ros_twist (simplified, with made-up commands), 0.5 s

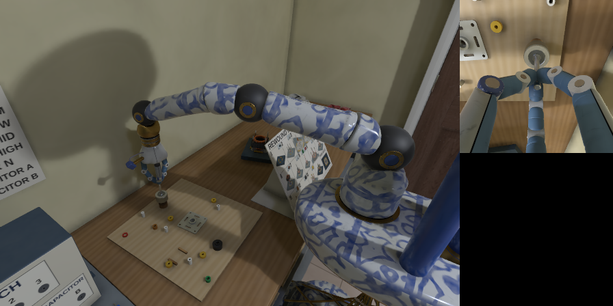R 675 211 135, 1 0 -100, 90 -44 1, 2, tips 0 -7 146, 7 4 146, -10 5 146. Base. Camera 64 634 681, 49 -69 -53, -82 -58 0

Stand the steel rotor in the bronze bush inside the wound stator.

twist: {linear: {x: 0.001, y: 0.000, z: 0.017}, angular: {x: 0.00, y: 0.00, z: 0.00}}
gripper: {position: 0.003}
thumb: {thumb_x: 0.000, thumb_y: 0.000, thumb_z: 0.000}
index: {index_x: -0.003, index_y: 0.003, index_z: 0.000}
middle: {middle_x: 0.000, middle_y: 0.000, middle_z: 0.000}
cmd_vel: {linear: {x: 0.000, y: 0.000}, angular: {z: 0.000}}
